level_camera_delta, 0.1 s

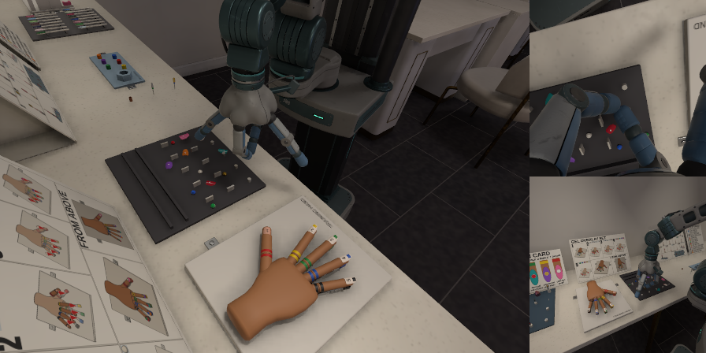R 2 424 499, 6 100 -3, -35 -1 -94, 0, tips 0 -9 154, 119 0 142, 0 7 153, -119 0 142. Base. Camera 510, 6 70 71, 100 -9 0

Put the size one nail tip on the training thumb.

R456502545501492499500t500506497i493500505m500491495r507500505 B500500500
